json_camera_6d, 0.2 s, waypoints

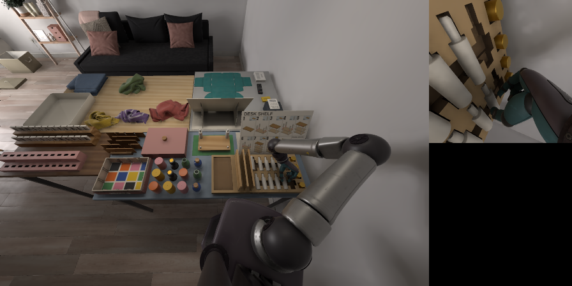R 413 214 828, -8 96 27, 99 6 9, 14, tips 16 26 124, 16 67 125, 6 43 68, -10 41 60, -22 41 54. Camera 868, 0 -54 -84
{"arm": {"position": [0.413, 0.214, 0.828], "rotation": [-0.070, -0.273, 0.960, 0.994, 0.057, 0.089], "gripper": 0.014, "thumb": [0.016, 0.026, 0.124], "index": [0.016, 0.067, 0.125], "middle": [0.006, 0.043, 0.068], "ring": [-0.010, 0.041, 0.060], "little": [-0.022, 0.041, 0.054]}}

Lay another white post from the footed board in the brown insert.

{"arm": {"position": [0.402, 0.161, 0.804], "rotation": [-0.051, -0.344, 0.938, 0.996, 0.055, 0.074], "gripper": 0.014, "thumb": [0.016, 0.027, 0.124], "index": [0.016, 0.066, 0.125], "middle": [0.006, 0.043, 0.072], "ring": [-0.010, 0.041, 0.062], "little": [-0.021, 0.040, 0.057]}}
